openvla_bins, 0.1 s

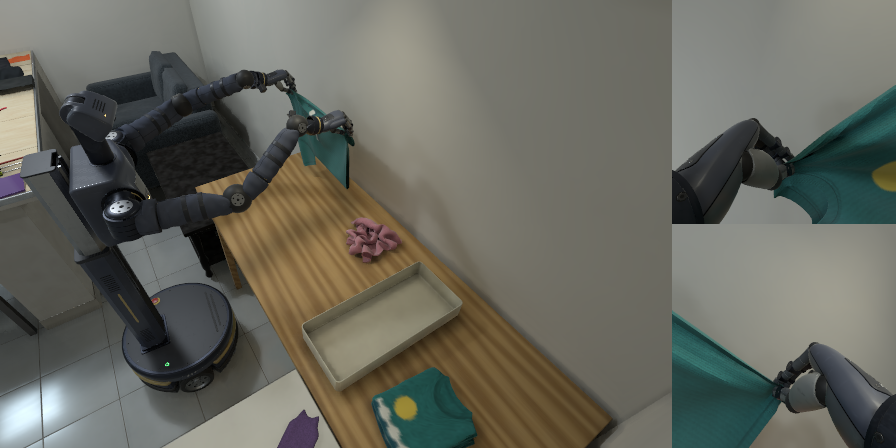R 36 -346 1355, 53 33 78, 66 -74 -13, 0, tips 17 38 124, 22 52 126, 7 50 126, -12 47 122, -28 49 109. L -192 -595 1615, 53 33 78, -66 74 13, 0, tips 15 -37 124, 22 -52 126, 3 -51 125, -12 -47 122, -28 -48 109. Base. Camera 1896, 0 -72 -69

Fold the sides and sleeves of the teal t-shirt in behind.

129 125 126 128 130 126 0 128 128 128 128 128 128 128 128 128 128 128 128 128 128 128 129 126 126 128 128 128 0 128 128 128 128 128 128 128 128 128 128 128 128 128 128 128 128 128 128
